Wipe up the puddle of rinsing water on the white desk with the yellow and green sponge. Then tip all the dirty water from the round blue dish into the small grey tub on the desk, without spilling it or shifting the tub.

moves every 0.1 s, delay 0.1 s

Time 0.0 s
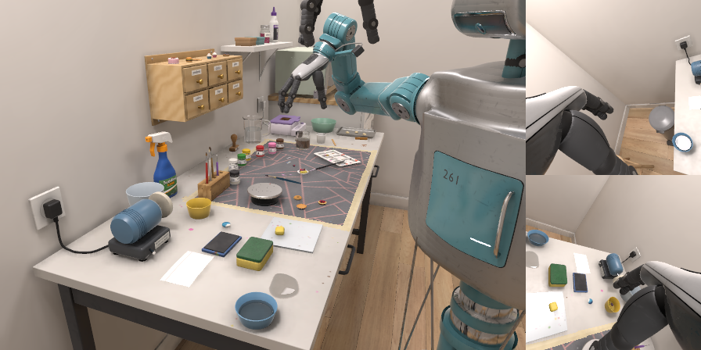C521 R530548502500600500409500460096t515488623i521606624m504606625e575551558 L530501398500600500592500540096t515512623i521394624m504394625e598482358

hold
R500503500e497504499 L499503500e495507498
R499509499e492514496 L498510499e486520495
R498517499e487525493 L497519499500500499500e478533493
R498524499500500499500e486533492 L497525499e476539492
R499527500e488535492 L499528500e477539492
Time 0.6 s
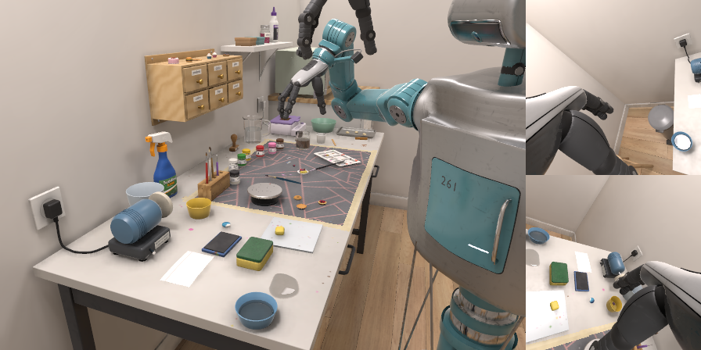C521 R529555502500600500409500459096t515488623i521606624m504606625e571561555 L529509397501600500591499540096t515512623i521394624m504394625e591494355

R500526500e489533493 L500526500e480536493
R500522500e489529493 L500522500e484532496
R500521500e489527494 L500521500e486529497
R500521500e492525496 L500521500e489526497
R500522500e496524498 L501521500e492522496
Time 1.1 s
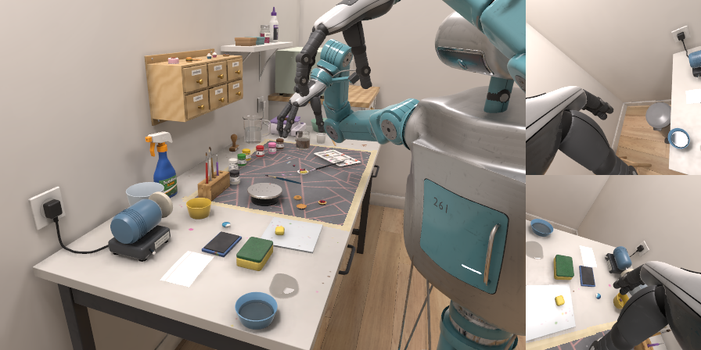C521 R529567502500600500409500460096t515488623i521606624m504606625e566577552 L529521397500600500591500540096t515512623i521394624m504394625e582510353

R501520501e499521499 L502519501e495518496
R502515501e498517500 L503514501e498514498
R502508501500500501500e497510500 L503507502e500508500
L502501501500500501500
hold
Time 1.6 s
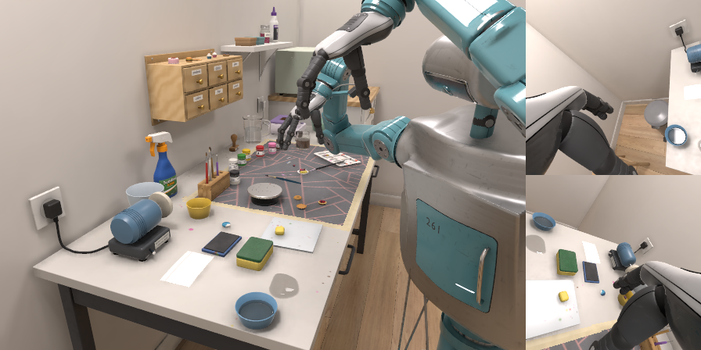C521 R530574502500600500409500460096t515488623i521606624m504606625e565584552 L530527398500600500591500540096t515512623i521394624m504394625e581516352

R501500500
hold
hold
L496509504501502499500t500497501i500503501m500504500e499502498
L492518510502505500500t500496501i500505501m500505500e499504495
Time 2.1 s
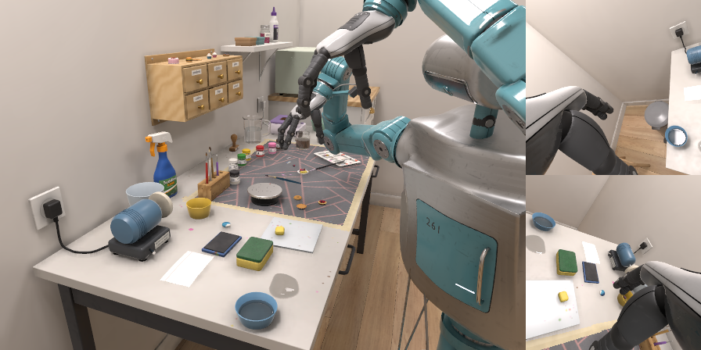C521 R530574502500600500409500460096t515488623i521606624m504606625e565584552 L530528399500600500592500539096t515512623i521395624m504395625e581516352

L487531517504508500500t500495501m500505500e499504493
L484539522505511500500t500495501i500504500m500505500e499505492
L482544524506512500500t500495501i500503501m500501500e492513493
L481546525506512500500t500489502i500507501m500503500e484523495
L480546526507512500500t500498500i500502500m500501500e480529497
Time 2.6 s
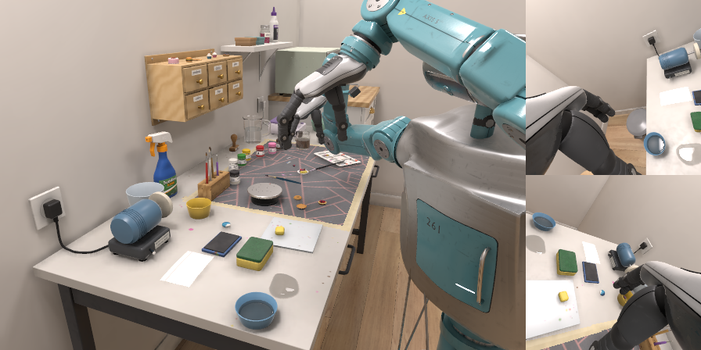C521 R530574502500600500409500459096t515488623i521606624m504606625e565584552 L522547410501600509598497522086t515503625i521403626m504401625e578522349

L481546527507512500500t500495501i500504500m500503500e481529499
L482546526506513500500t500505499i500496499m500501500
L481545525506513500500m500499500
L481545525506512501500m500499500
L481545525506512501500i500499500e486531505
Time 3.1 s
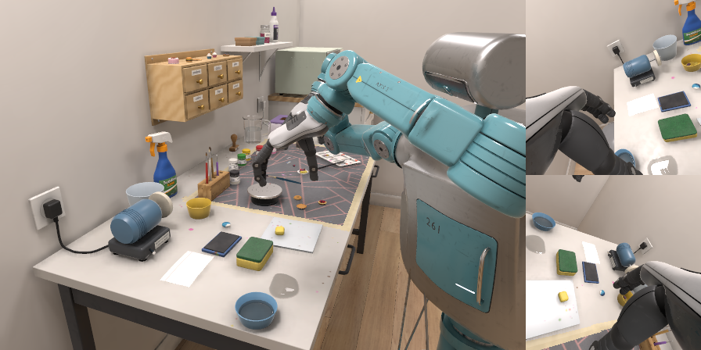C521 R530574502500600500409500460096t515488623i521606624m504606625e565584552 L512571424504598519600496499087t515504625i521402625m504402625e568538350

L481546526506512500500e489525508
L480546526507512500500e489526511
L480545526507512500500e489531513
L481545525506512501500e489535516
L481545525506512501500e491537518
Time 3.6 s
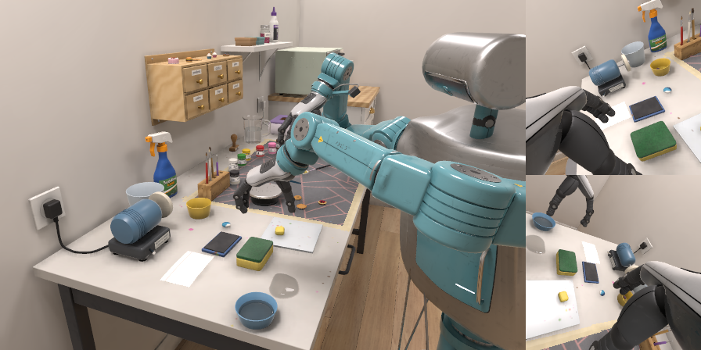C521 R530574502500600500409500460096t515488623i521606624m504606625e565584552 L503594438510596528597497477088t515504625i521402625m504402625e562553357

L481543524506511501500
L485534518505508500500
L490523512503506500500
L495511506
hold
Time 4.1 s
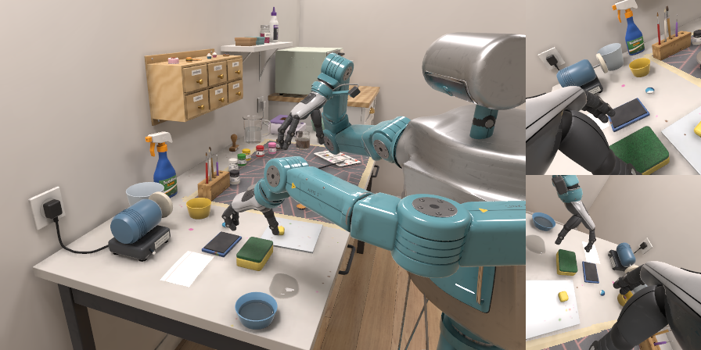C521 R530574502500600500409500460096t515488623i521606624m504606625e565584552 L497610446514594533593499463088t515504625i521402625m504402625e560567366

L499500500
L500500500
hold
L500504501t500496500i500504500m500504500
L500511503t500494501i500504501m500503500
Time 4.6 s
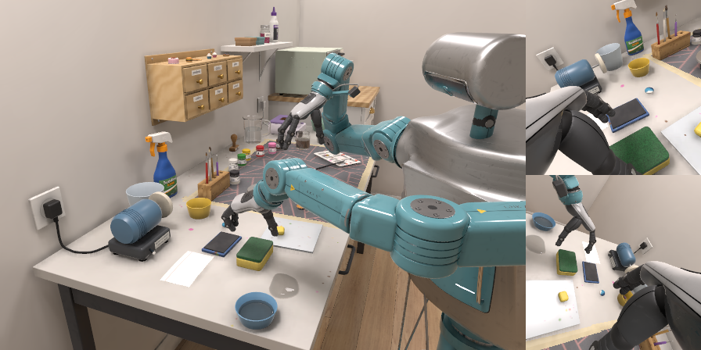C521 R530574502500600500409500460096t515488623i521606624m504606625e565584552 L496610447514594533593499464086t515504625i521403626m504402625e560567366

L501520505t500500499i500501500m500502500
L502528507t500499500i500501500m500501500
L502530506t500489501i500508501m500505500
L501528504t499500500i500499500m500501500
L501523502t500493500i500503500m500503500e501509503
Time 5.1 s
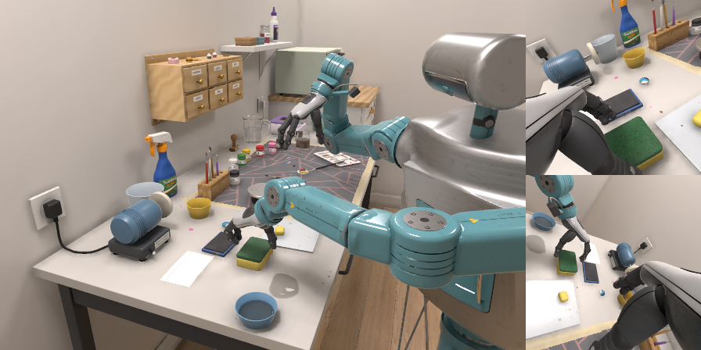C521 R530574502500600500409500460096t515488623i521606624m504606625e565584552 L497623449514594533593499464072t515496626i521409627m504407625e560574369

L501519502t500505499i500497499m500498500e502509502
L500512501e502510501
L500506500
hold
hold
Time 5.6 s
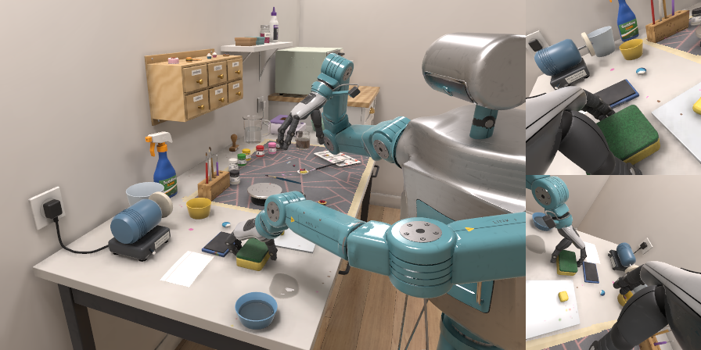C521 R530574502500600500409500460096t515488623i521606624m504606625e565584552 L497629450514594533593499463079t515500625i521406626m504406625e560578369

Lt500499500i500502500m500503500
Lt500493500i500508500m500508500
Lt500489500i500511500m500512500
Lt500490500i500511500m500511500
Lt500497500i500504500m500505500
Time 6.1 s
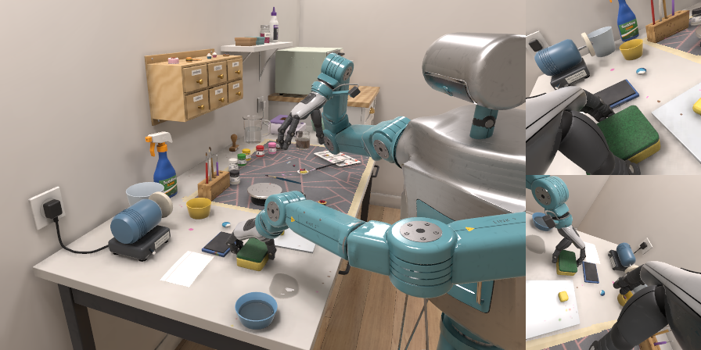C521 R530574502500600500409500460096t515488623i521606624m504606625e565584552 L497629450514594533593499464061t515492625i521416626m504416625e560578369

Lt500497500i500504500m500504500
hold
hold
Lt500496500
hold
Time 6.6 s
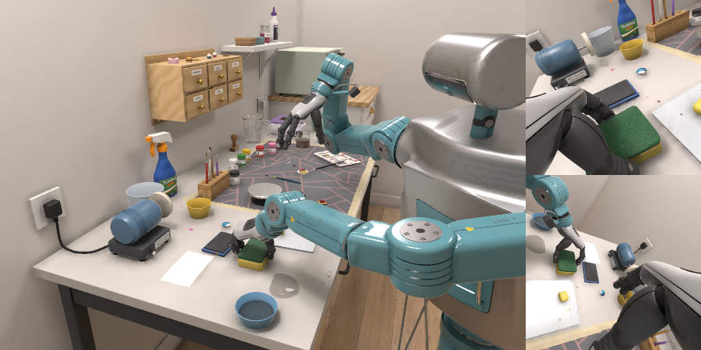C521 R530574502500600500409500460096t515488623i521606624m504606625e565584552 L497629450514594533593499464058t515491625i521418626m504418626e560578369

hold
Lt500496500
Lt500498500
Lt500495500i500504500m500502500
L500499500
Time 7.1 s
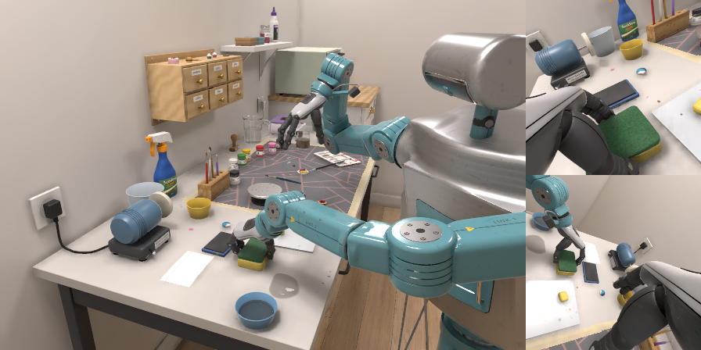C521 R530574502500600500409500460096t515488623i521606624m504606625e565584552 L497629450514594533593499464057t515491625i521419626m504419626e560578369

L500491500
L501483497t500495499i500503499m500503499
L505482483500503500500i500503499
L511488467500507500500t500495500i500503500m500504500
L514494455501510500500t500495500i500503500e508500452
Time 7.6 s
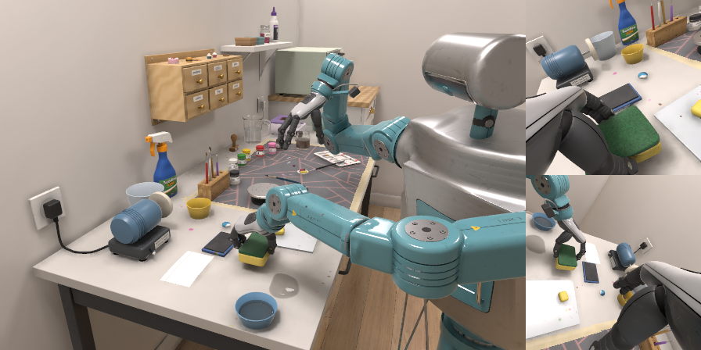C521 R530574502500600500409500459096t515488623i521606624m504606625e565584552 L499622443515594532591499460053t515489624i521421625m504420625e561575361

L516500453500511500500m500503500
L515506458500510500500
L512513467500508500500t500497500
L507517481i500502500
L503518493t500498500
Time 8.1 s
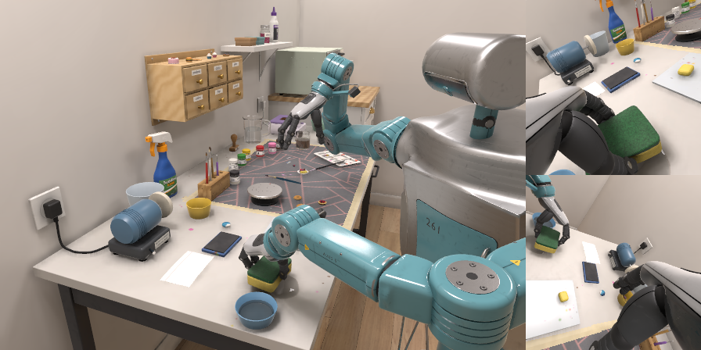C521 R530574502500600500409500459096t515488623i521606624m504606625e565584552 L506626424518594530585500447052t515489624i521422625m504421626e566579343

L501512499i500501500
L500505500500500499500t500498500
hold
Lt500498500
L500500500
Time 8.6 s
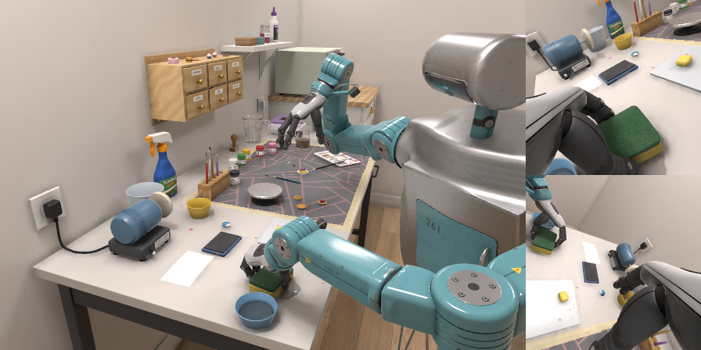C521 R530574502500600500409500459096t515488623i521606624m504606625e565584552 L506629424519593530585499447053t515490624i521421625m504421625e567581344

L504500498t500496500i500502500
L510500494
L515500490t500495500i500503500
L518500488e510496480
L520501488
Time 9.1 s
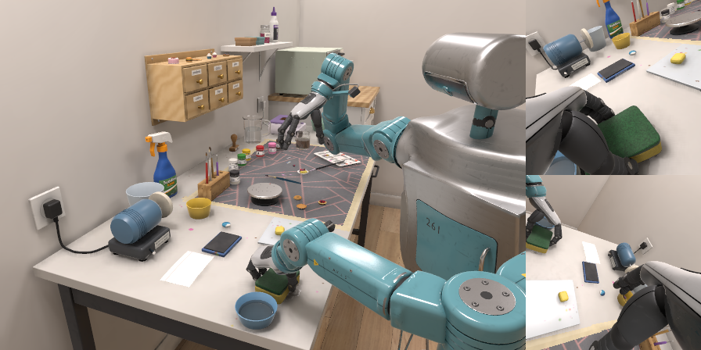C521 R530574502500600500409500460096t515488623i521606624m504606625e565584552 L511629421519593530585500447053t515489625i521422626m504421625e569581337

L521500489t500497500i500502500
R500500500 L520500495i500501500
L516500506t500498500
L508500514
L496500517
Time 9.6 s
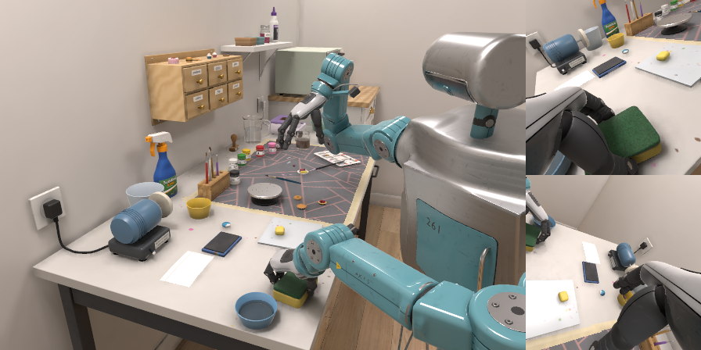C521 R530574502500600500409500459096t515488623i521606624m504606625e565584552 L520629420519593530585500447053t515490625i521421626m504421625e572580333

L486501516
L481501515t500496500
L480499513
L480497512
L482490514500499501500
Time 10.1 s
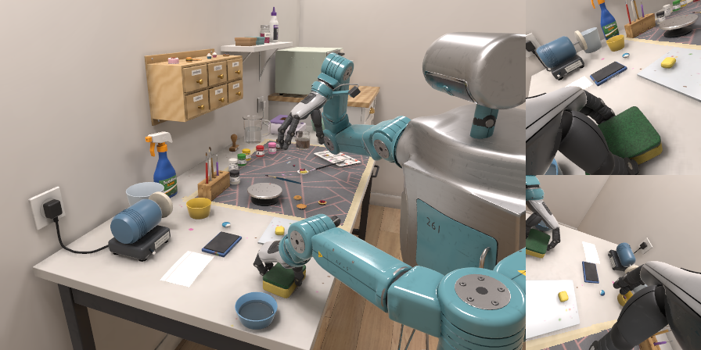C521 R530574502500600500409500460096t515488623i521606624m504606625e565584552 L511629428520593530584499446054t515490625i521421626m504421625e567581343

L485480517500497501500e490485518
L484479525500493500500
L478487536500490500500
L476499541500489500500
L478507537500489501500
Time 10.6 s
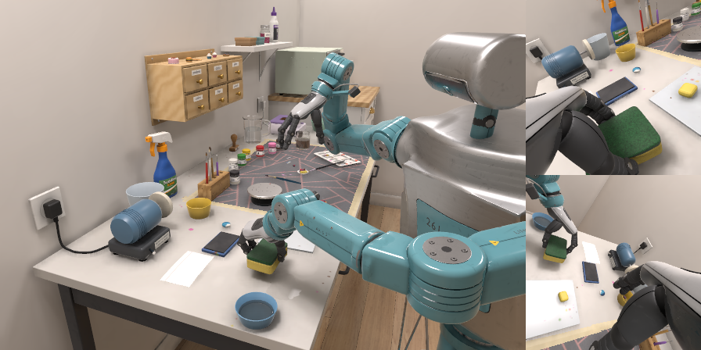C521 R530574502500600500409500460096t515488623i521606624m504606625e565584552 L501622443516593532590499457054t515490625i521421626m504421625e561575360

L484514526500492501500
L492519513500496501500
L498517503
hold
hold
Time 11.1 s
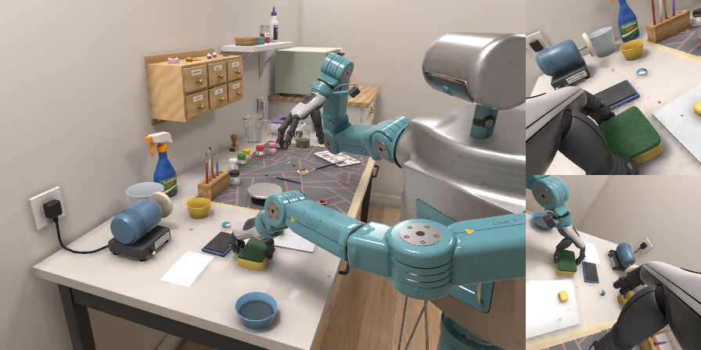C521 R530574502500600500409500460096t515488623i521606624m504606625e565584552 L497629450513593533593499464054t515490625i521421626m504421625e561579369

L500500500
hold
R500500499 Lm500501500
R498501492500496501500 L500499500t500503501i500495501m500495501
R496502484501492502500e503492503 L500498500t500514500i500486501m500482501
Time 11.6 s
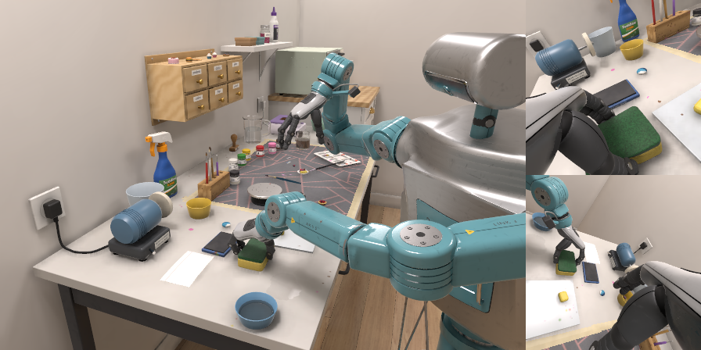C521 R530574501499600500409499458096t515488623i521606624m504606625e565584552 L497629450513594533593500464056t515491625i521420626m504420626e561579369

R494502474501488503500 L500498500t500518499i500478499m500477500
R492502467501484504500 L500497500t500517498i500479498m500479499
R491503463501482505500 L499493500e499493499
R491504462501482506500 L499488500m500495499
R491503462501482506500 L500480498
